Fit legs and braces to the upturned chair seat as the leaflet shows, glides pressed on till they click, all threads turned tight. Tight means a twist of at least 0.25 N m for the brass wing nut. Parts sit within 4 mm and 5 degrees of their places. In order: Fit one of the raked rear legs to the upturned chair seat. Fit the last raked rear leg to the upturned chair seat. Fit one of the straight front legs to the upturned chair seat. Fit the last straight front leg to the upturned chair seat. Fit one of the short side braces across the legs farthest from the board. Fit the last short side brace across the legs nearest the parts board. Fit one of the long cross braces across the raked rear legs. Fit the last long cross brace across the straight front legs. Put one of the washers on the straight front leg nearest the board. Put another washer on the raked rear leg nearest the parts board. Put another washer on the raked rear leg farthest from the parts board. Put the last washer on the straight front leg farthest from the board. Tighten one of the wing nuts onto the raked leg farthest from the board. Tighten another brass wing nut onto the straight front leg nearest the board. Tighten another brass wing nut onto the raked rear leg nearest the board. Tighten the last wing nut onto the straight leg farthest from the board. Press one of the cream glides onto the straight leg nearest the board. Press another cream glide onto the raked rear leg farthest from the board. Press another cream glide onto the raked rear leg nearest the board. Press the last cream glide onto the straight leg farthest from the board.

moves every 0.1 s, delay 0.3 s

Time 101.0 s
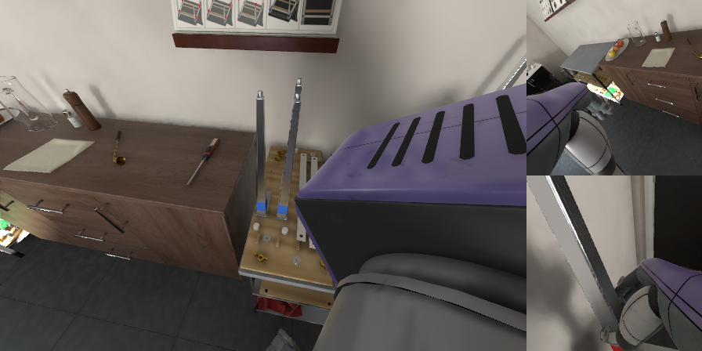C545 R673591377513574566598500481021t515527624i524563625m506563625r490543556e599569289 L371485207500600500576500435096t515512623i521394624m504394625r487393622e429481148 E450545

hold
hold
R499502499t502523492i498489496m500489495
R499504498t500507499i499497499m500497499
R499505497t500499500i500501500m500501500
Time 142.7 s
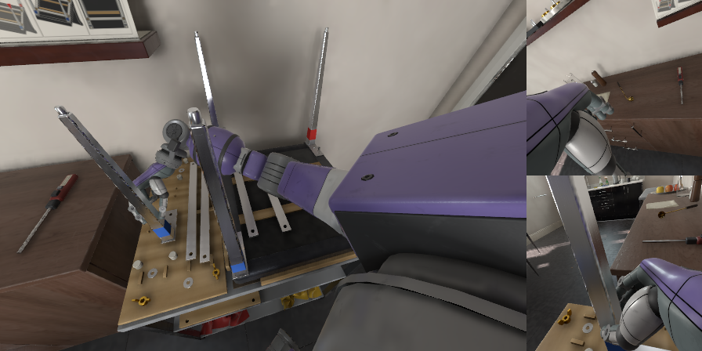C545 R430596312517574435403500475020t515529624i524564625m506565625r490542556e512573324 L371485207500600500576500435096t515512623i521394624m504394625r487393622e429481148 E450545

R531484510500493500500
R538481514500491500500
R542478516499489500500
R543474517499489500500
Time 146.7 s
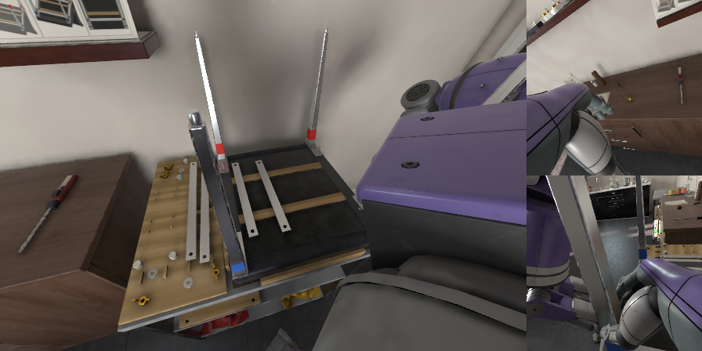C545 R575574309517575436403500475020t515529624i523564625m506564625r490543556e608509287 L371485207500600500576500435096t515512623i521394624m504394625r487393622e429481148 E450545

R508502503
R508502503500500499500
R508501503
R507501503
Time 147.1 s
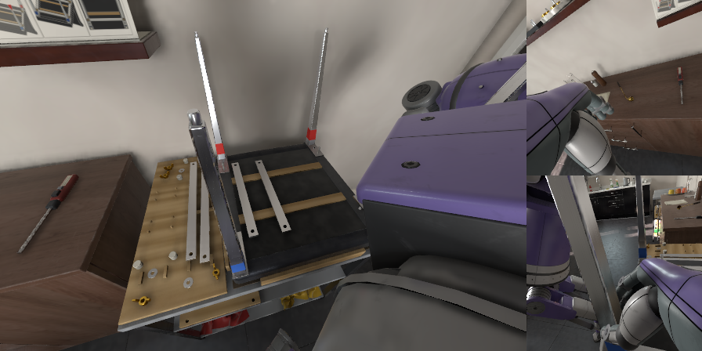C545 R577575310517575436403500475020t515529624i523564625m506564625r490543556e608509287 L371485207500600500576500435096t515512623i521394624m504394625r487393622e429481148 E450545

R504501502
R501501501
hold
R500500500
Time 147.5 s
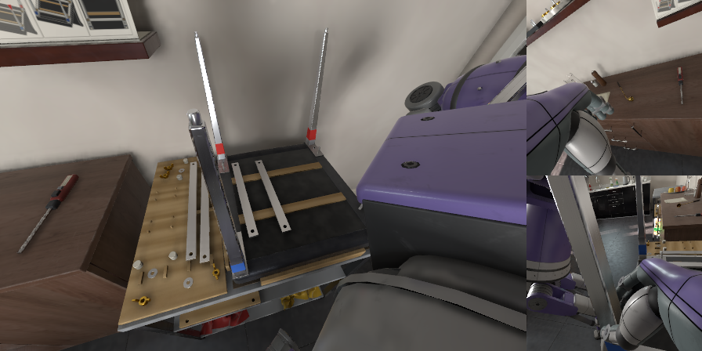C545 R580576311517574436403501475020t515529624i523564625m506564625r490543556e608510288 L371485207500600500576500435096t515512623i521394624m504394625r487393622e429481148 E450545

hold
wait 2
R500501499
R500503498
R500503498
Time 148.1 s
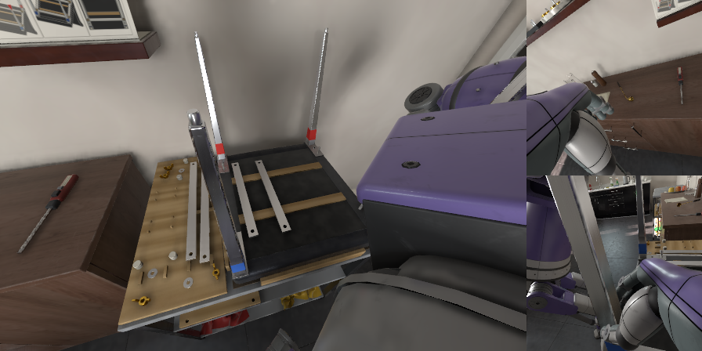C545 R580576311517574436403501475020t515529624i523564625m506564625r490543556e608510288 L371485207500600500576500435096t515512623i521394624m504394625r487393622e429481148 E450545

R500502499
R500502500
R500502500
R500502500
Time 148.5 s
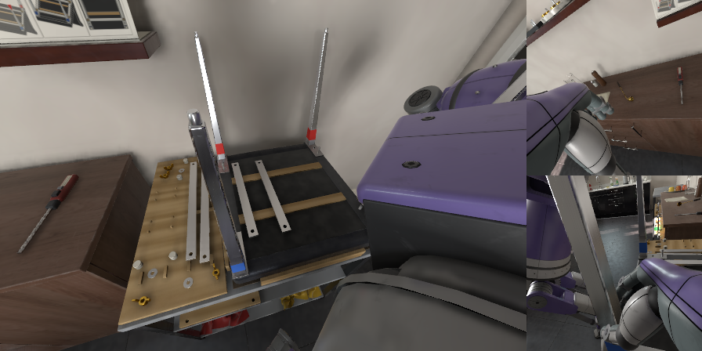C545 R580578310517574436403501475020t515529624i523564625m506564625r490543556e608510288 L371485207500600500576500435096t515512623i521394624m504394625r487393622e429481148 E450545

R500502500
R500502500
R500502500
hold
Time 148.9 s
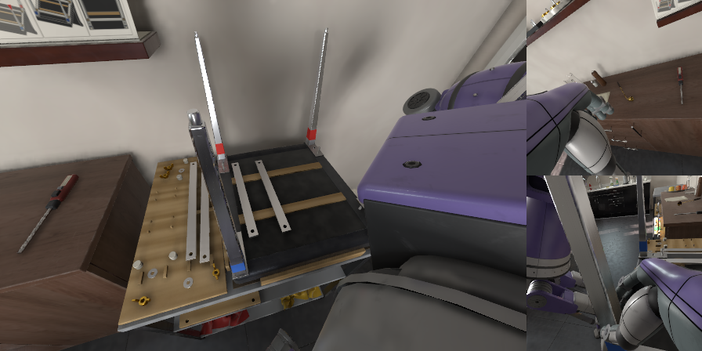C545 R580579310517574435403501475020t515529624i523564625m506564625r490543556e608511288 L371485207500600500576500435096t515512623i521394624m504394625r487393622e429481148 E450545

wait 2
R499500501
R499501502499500500500
R499502503
R500503502499500500500
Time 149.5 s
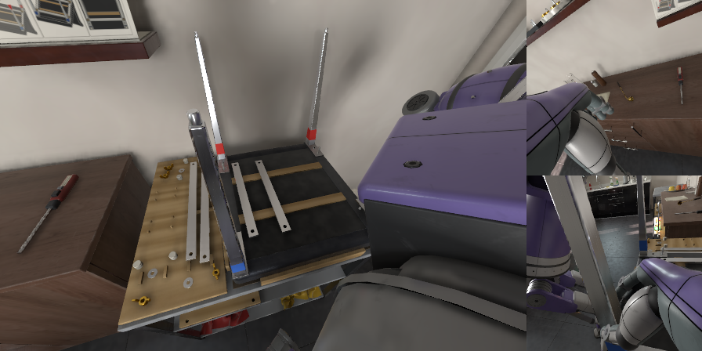C545 R580580310517575436403501475020t515529624i523564625m506564625r490543556e608511288 L371485207500600500576500435096t515512623i521394624m504394625r487393622e429481148 E450545

R500504501
R500505500
R500505500
R500505500
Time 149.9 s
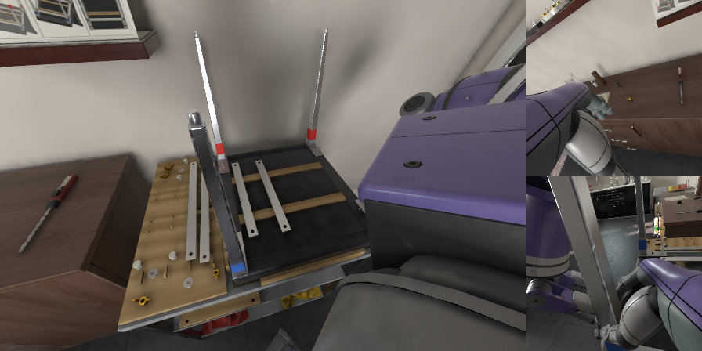C545 R580581311517574435403501475020t515529624i523564625m506564625r490543556e608512290 L371485207500600500576500435096t515512623i521394624m504394625r487393622e429481148 E450545

R500504500
R500504500
R499504500
R499504500
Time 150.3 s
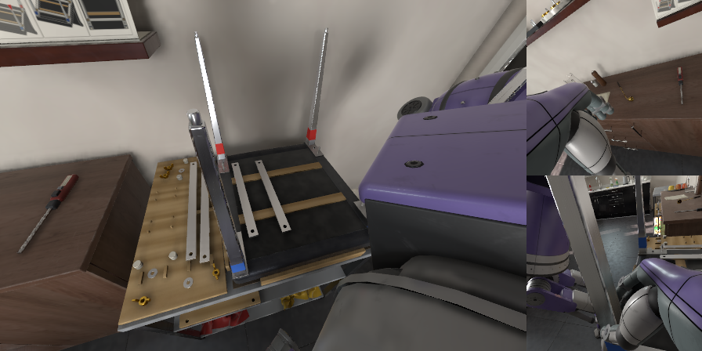C545 R580584311517574435403500475020t515529624i523564625m506564625r490543556e608513291 L371485207500600500576500435096t515512623i521394624m504394625r487393622e429481148 E450545

R500504500
R500503500
R500503500
R500503500
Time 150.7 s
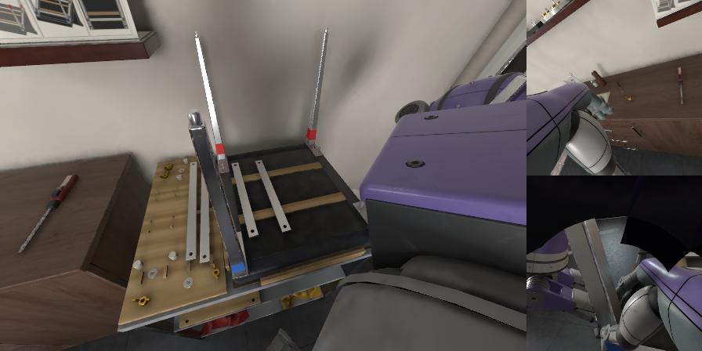C545 R580586311517574435403500475020t515529624i523564625m506564625r490543556e607513292 L371485207500600500576500435096t515512623i521394624m504394625r487393622e429481148 E450545

R500502501
hold
R500501500
R500499500
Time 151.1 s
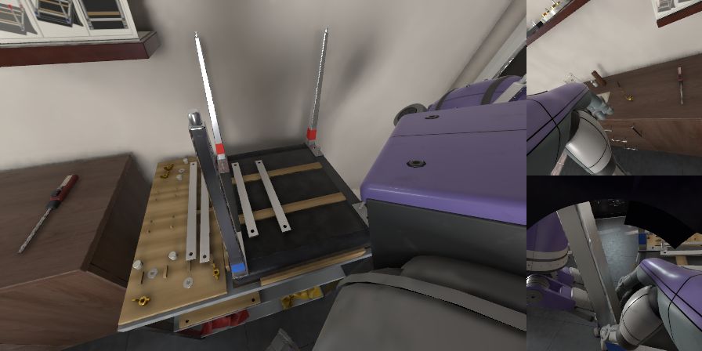C545 R580587311517574434403500475020t515529624i523564625m506564625r490543556e607514293 L371485207500600500576500435096t515512623i521394624m504394625r487393622e429481148 E450545

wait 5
R500502501t502522493i499488496m500489496
R500504502t501507498i500497499m500497499
R499505502t500499500i500501500m500501500
R499505503t499499500i499501500
R499503506t498499500i499502500m500502500
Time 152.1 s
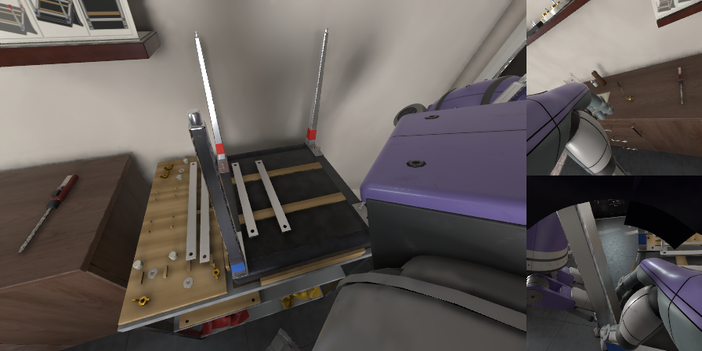C545 R580587311517574434403500475021t515528624i523564625m506564625r490543556e607514293 L371485207500600500576500435096t515512623i521394624m504394625r487393622e429481148 E450545

R498500509t499499500i500502500m500502500
R496493516t499495500i500506500m500506500r500499502
R495486521500501500500t500496500i500505500m500504500r500499505
R500478520501503500500i500503500r500499505
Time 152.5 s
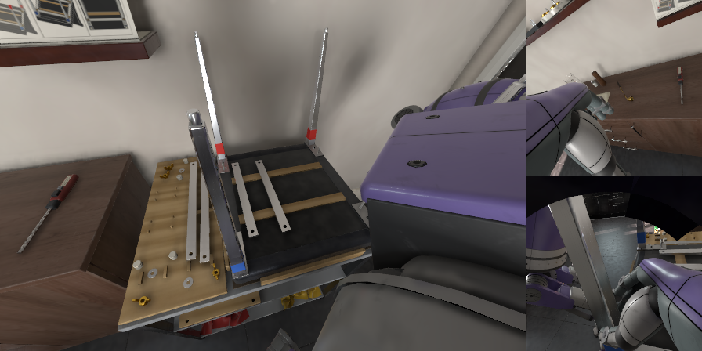C545 R580589312517574434403500475025t516526624i523566625m506566625r490543556e607515294 L371485207500600500576500435096t515512623i521394624m504394625r487393622e429481148 E450545

R506470519503505500500r500499506
R511462525509510499500r500499505
R512458532514515498500t500501500r500499504
R510459536516517497500
